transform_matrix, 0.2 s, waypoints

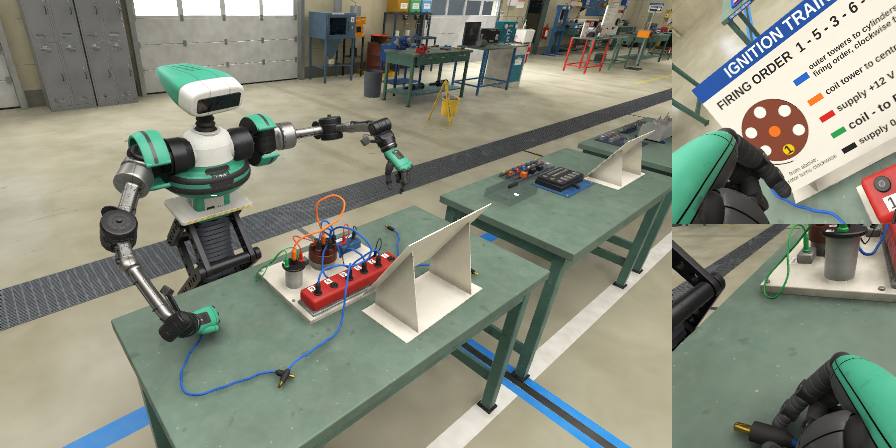R 416 -244 13, -64 1 -77, 1 100 1, 3, tips 17 33 124, 16 59 126, 7 43 74, -10 40 65, -22 39 59. L 508 474 312, 0 -1 -100, -99 -14 0, 16, tips 15 -25 124, 15 -68 125, 7 -44 74, -10 -41 66, -21 -39 60. Base. Camera 1429 -570 917, -67 56 -48, 63 78 4
right matrix: -0.770 0.008 -0.638 0.416 0.001 1.000 0.011 -0.244 0.638 0.008 -0.770 0.013; gripper: 0.003; thumb: 0.017 0.033 0.124; index: 0.016 0.059 0.126; middle: 0.007 0.043 0.074; ring: -0.010 0.040 0.065; little: -0.022 0.039 0.059
left matrix: 0.145 -0.989 0.002 0.508 -0.989 -0.145 -0.012 0.474 0.012 -0.001 -1.000 0.312; gripper: 0.016; thumb: 0.015 -0.025 0.124; index: 0.015 -0.068 0.125; middle: 0.007 -0.044 0.074; ring: -0.010 -0.041 0.066; little: -0.021 -0.039 0.060
base: 0.000 0.000 0.000

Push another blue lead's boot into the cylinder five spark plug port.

right matrix: -0.770 0.009 -0.638 0.415 0.006 1.000 0.007 -0.246 0.638 0.002 -0.770 0.008; gripper: 0.000; thumb: 0.018 0.055 0.116; index: 0.020 0.038 0.118; middle: 0.007 0.043 0.071; ring: -0.010 0.040 0.063; little: -0.021 0.039 0.056
left matrix: 0.145 -0.989 0.002 0.509 -0.989 -0.145 -0.011 0.473 0.011 0.000 -1.000 0.312; little: -0.021 -0.039 0.059
